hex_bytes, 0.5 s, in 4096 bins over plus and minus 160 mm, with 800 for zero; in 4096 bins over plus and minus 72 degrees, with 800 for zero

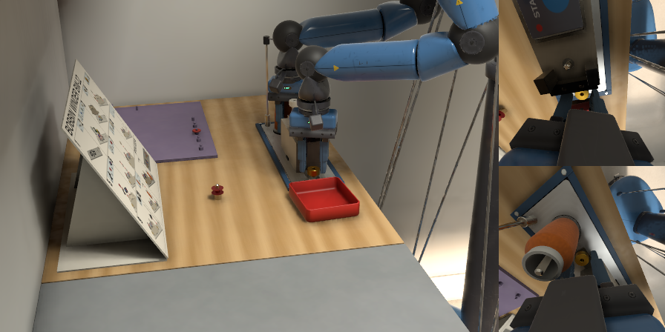R 82 619 1615, 0 100 0, 98 0 -22, 33. L 121 619 1383, 0 100 0, 98 0 -21, 33. Base. Camera 1480, -1 41 91, 100 3 0

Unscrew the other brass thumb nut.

8017FF7F97FD800A0FFEB7FE8077FB805802A15FBB800800800
